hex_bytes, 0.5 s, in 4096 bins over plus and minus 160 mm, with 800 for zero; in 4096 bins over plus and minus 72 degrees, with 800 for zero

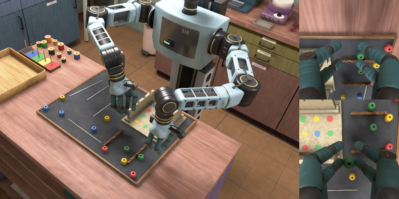R -22 816 839, 29 93 -23, -61 -1 -79, 16, tips 18 -16 131, 19 16 131, -19 18 132, -19 -18 132. L 103 849 696, 0 100 0, -61 0 -79, 26, tips 19 21 131, 19 -21 131, -19 -21 131, -19 21 131. Base. Camera 949, 5 67 74, 100 -8 0

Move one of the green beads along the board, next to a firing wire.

4F54E778E800800800DA58008008008008008008008008008008267F07FA7FE7FD800800800C4C800800800800800800800800800800800800800800800
